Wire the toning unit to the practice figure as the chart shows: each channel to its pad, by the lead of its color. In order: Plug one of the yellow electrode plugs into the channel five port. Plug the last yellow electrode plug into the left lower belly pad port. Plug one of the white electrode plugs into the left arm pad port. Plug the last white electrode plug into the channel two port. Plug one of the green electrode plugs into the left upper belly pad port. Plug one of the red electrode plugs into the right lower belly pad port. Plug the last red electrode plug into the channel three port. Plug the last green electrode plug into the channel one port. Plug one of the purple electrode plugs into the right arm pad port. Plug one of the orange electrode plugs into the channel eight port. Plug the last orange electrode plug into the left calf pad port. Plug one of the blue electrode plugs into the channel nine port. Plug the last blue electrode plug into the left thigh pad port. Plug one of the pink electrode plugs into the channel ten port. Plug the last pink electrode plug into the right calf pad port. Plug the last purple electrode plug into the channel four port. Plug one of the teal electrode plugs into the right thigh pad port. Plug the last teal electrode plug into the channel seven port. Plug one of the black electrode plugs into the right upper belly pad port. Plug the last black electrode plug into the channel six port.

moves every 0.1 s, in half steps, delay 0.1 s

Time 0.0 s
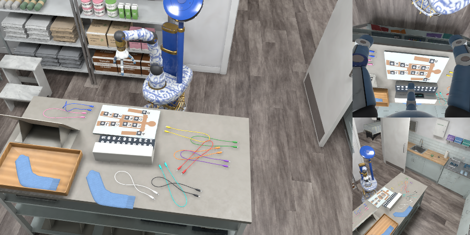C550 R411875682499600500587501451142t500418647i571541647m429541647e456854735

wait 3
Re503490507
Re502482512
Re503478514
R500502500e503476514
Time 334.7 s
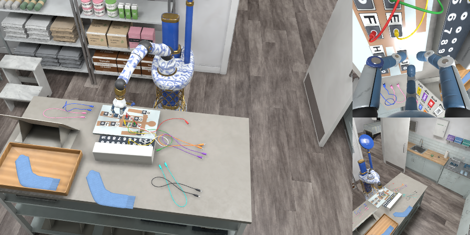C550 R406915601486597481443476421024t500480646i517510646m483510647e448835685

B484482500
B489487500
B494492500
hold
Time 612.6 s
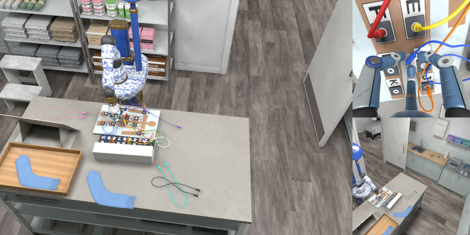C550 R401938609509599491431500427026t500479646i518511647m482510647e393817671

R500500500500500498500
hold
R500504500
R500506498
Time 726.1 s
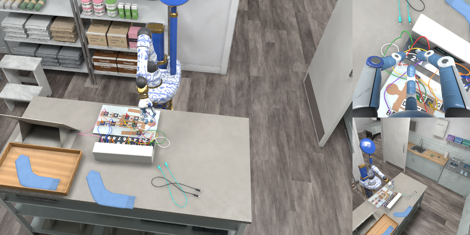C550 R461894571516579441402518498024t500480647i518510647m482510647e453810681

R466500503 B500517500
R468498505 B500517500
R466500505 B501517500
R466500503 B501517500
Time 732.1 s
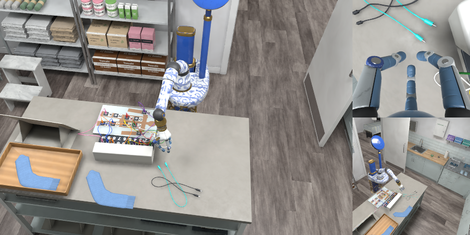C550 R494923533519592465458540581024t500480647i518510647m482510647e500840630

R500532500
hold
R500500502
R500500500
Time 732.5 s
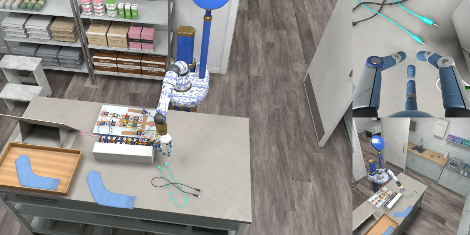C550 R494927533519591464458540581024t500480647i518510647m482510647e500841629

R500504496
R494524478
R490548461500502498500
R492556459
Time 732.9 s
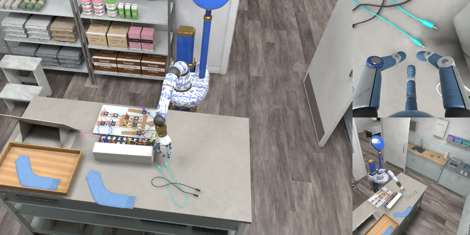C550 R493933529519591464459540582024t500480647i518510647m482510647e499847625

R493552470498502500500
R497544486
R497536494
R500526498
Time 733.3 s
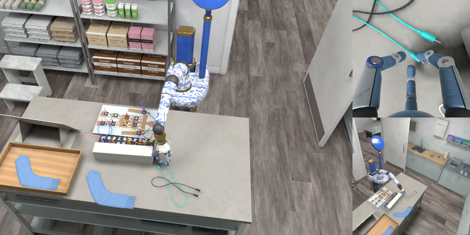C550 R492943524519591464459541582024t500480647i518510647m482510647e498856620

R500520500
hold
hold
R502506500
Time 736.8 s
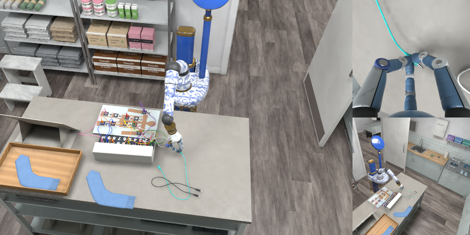C550 R518937551534590473445543571001t500494643i510502645m490502645e500835634

R571498596497468492500t500509494i481492487m519493487
R563498599497468494500t500510494i480492486m520492486
R558498603496466496500t500510494i479491486m521492486
R552498608496466498500t500511493i478490484m522491484
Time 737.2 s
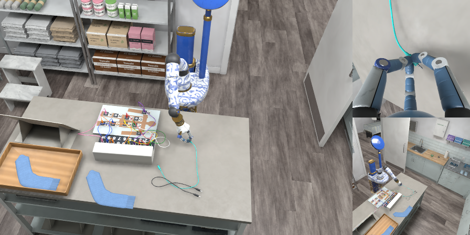C550 R533937573543588479431547554001t500495643i510502645m490501645e499826644

R540498611496468500500i477490484m523491484
R524500610496472504500t500512492i476490483m524491483
R483500602497484510500t500513492i476489482m525490482
R442500590497494512500t500513491i475489481m526490481
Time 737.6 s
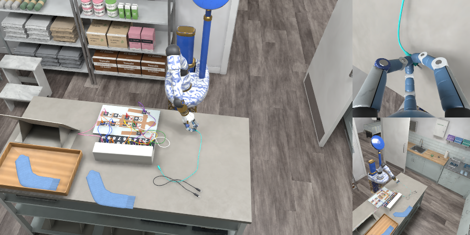C550 R537937597542589484420545539000t500496642i509502645m490501645e499818657

R414502574499500510500t500514491i474488480m527489480
R405508557501504508500t500514490i473488479m527489479e478486544
R418516544t500515490i473487478m528489478
R437522532
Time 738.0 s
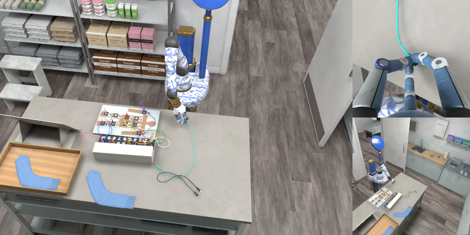C550 R518939611537591482418541539000t500496642i509503645m490501645e495814667

R458526522500500502500t500514490
R475526512
R490520505
R496514502m527488479
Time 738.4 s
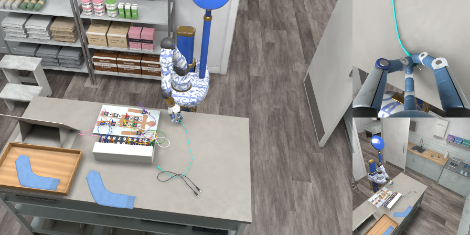C550 R512944614537591482418541539000t500497642i509503645m490500645e489817665

Rt500507495i481491486m520493486
Rt500493502i496500497m504501497
Rt500484505i508506502m493508502
Rt500485504i510508502m491509502
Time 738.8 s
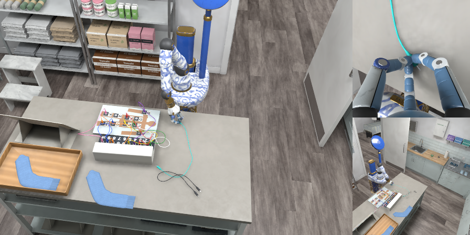C550 R512945614537591482418541539005t500490644i509505644m489502644e489817665

Ri511508503m491511503
Rt500496501i505503501m496506501
Rm499502500
hold
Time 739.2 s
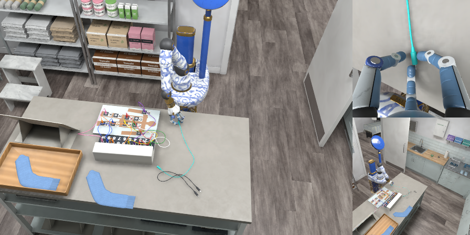C550 R512945614536591482418541539026t500479647i518511647m481511647e489817665

R500498498
R500494498
R500492500
R500492502
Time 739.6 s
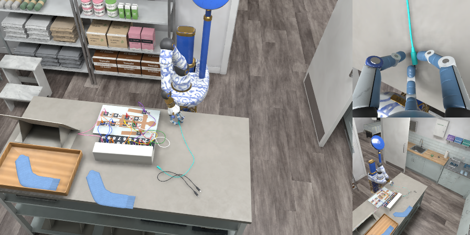C550 R512944614536591482418541540026t500479647i518511647m481511646e490816665

R500486500
R500478500t500501500i499499500m501499500
R502462500t500504498i495497498m504498498
R500452500t500501500i499499500m501500500
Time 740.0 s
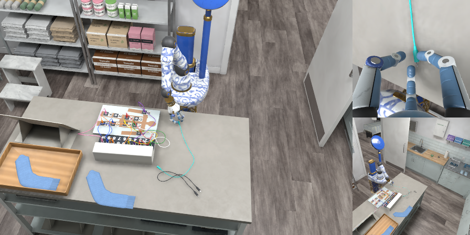C550 R512939614536591482418541540023t500480646i517510646m483510646e494814669

R500468500
hold
hold
hold
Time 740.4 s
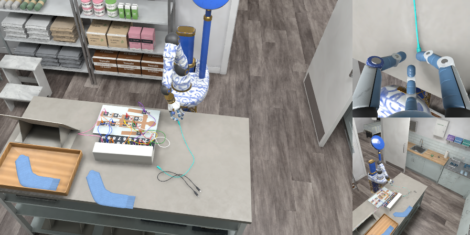C550 R512935614536591482418541540023t500480647i517509646m483510646e497812672

R497496488499468494500
R494494476497434490500
R492498475497424488500
R496498480497424488500
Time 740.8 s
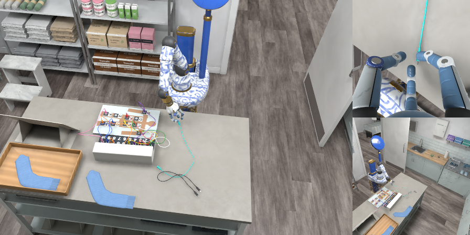C550 R511934611546589498411546505023t500480647i517509646m483510646e490817665

R498496482495424490500e459538452
R498496482495424490500
R499498484497424492500
R499498484499424494500
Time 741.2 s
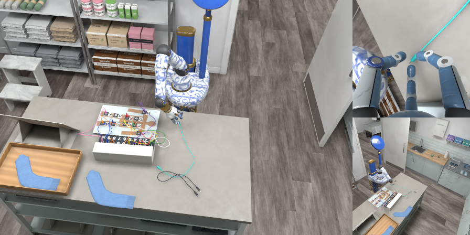C550 R510933608547586520424551459023t500480647i517509646m483510646e484823656

R501498484501426494500
R501498484504426496500
R501498484506424497500
R503498484508424497500
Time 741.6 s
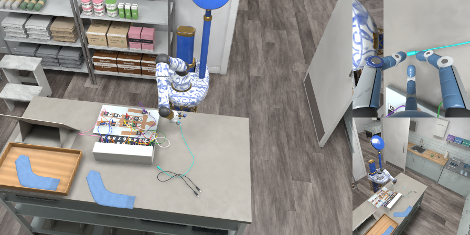C550 R509932605527583548466555423023t500480647i517509646m483510646e484834641

R503500484514424501500
R502500482518426504500
R502498478523430506500e545556442
R500496480523438508500
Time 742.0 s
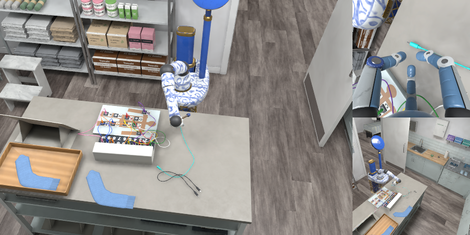C550 R508931600494575565510566425023t500480647i517509647m483510646e493845628

R501498488515464507500
R502500496506488503500
hold
hold
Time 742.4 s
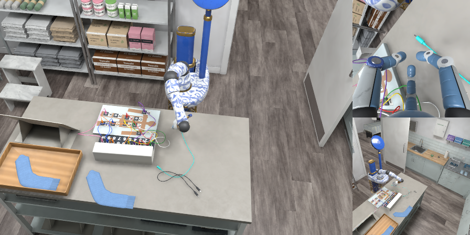C550 R508931599481570569520571433023t500480647i517510647m483510646e497850624

R511514531498500500500
R517528559
R517536555
R513540537498502500500
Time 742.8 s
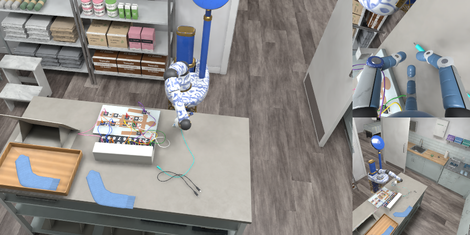C550 R511937608480571568520571432023t500480647i517509647m483510646e497846626

R506538522
R503532510500500500500
R502528502
R500520500
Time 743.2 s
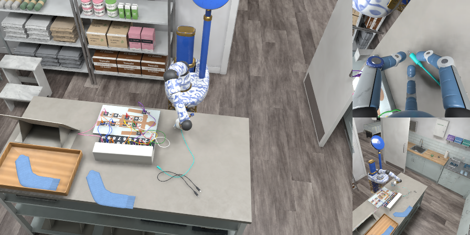C550 R512944610480571568519571432023t500480647i517509647m483510646e497849625

R500510500
Ri500501500
Ri500502501
Ri501503501m500503502
Rt500503500i498502501m501502502
R498506502t500505500i496500501m503500501
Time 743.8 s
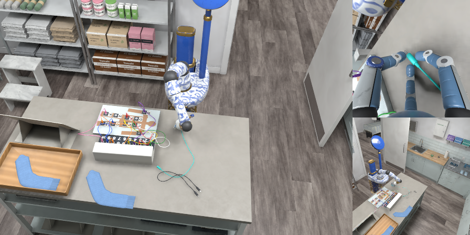C550 R512945610480571568519570432021t500481647i517508646m484507646e497849624

R498510502t500505500m504500501
R500510502t500505500i496500501m504500501
R500510500t500505500i496501501m504501501
Rt500501499i499503500m502504500
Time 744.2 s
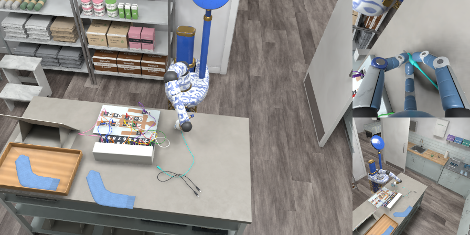C550 R512946610480571568519570432009t500487647i512502646m487502646e497850624

R498508502t500509495i488498494m512499494
Rt500518489i477492485m523493485
R500508502t500524485i471489479m529489479
Rm527490480
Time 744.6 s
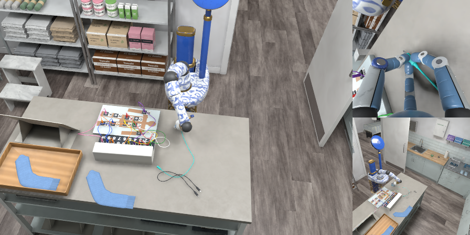C550 R512947611480571568519571432005t500489645i510500644m490500644e497850624

Rt500522486i473491480
Ri473491480m527491480
R500506500i474491480
R500496500
R500484500e491490509
R500476500
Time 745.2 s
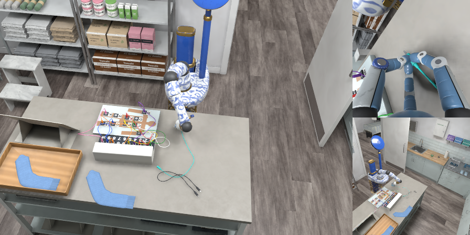C550 R512946611480571568519571432001t500493643i510500644m490500644e496850624

R498474500
R498484500
R500494500
hold
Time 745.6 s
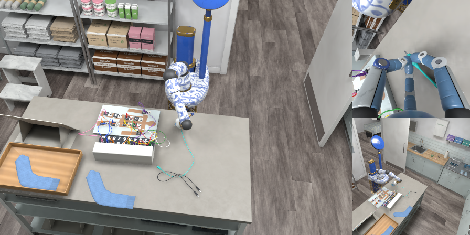C550 R511942611481571568519570432001t500494643i510501644m490500644e496847626

hold
R500470500500502500500
R502438498500504500500
R506416495500514500500
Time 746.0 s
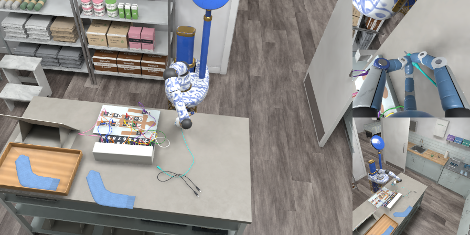C550 R512935610482571568518570431001t500494643i510501644m490500644e496843628

R511402491500528500500
R515396487502542500500
R519400484502554500500
R518412482502560500500
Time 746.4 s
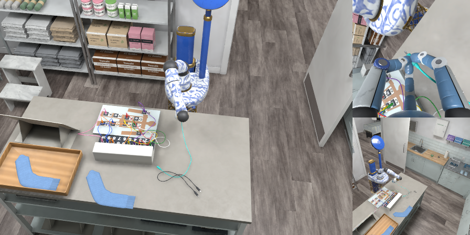C550 R516913608503572570497570428001t500494643i510501644m490500644e495835636

R517420484502562500500t500516489e481476530
R515426485502562500500
R512432483502562500500
R512436481502564498500
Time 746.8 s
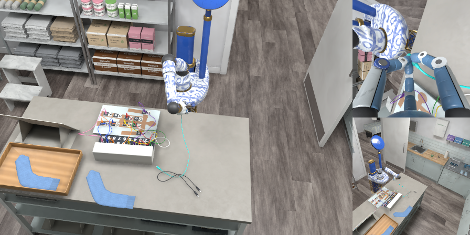C550 R520896604533572561464569437001t500494643i510501644m490500644e493828644

R512438481502562498500
R510442481502562498500
R510444481502562498500
R510444481502562498500
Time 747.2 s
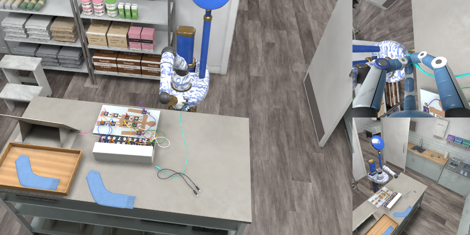C550 R524883599559571539440570461001t500494643i510501644m490500644e493821654

R510444479502562496500
R510444477501562494500
R510444477501560494500
R512442477501560492500
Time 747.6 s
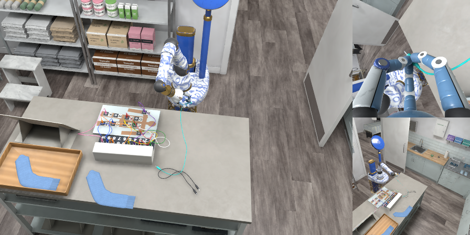C550 R527871594572569508432572493001t500494643i510501644m490500644e498814667

R512442475499560490500
R512440473499560488500
R514436473497560486500
R513430471493560485500
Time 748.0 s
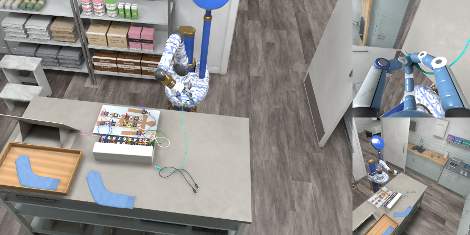C550 R530857586573562473442578522001t500494643i510501644m490500644e507808680

R515424468490556483500
R515416464486552481500
R515410463482546480500
R513404463480532478500
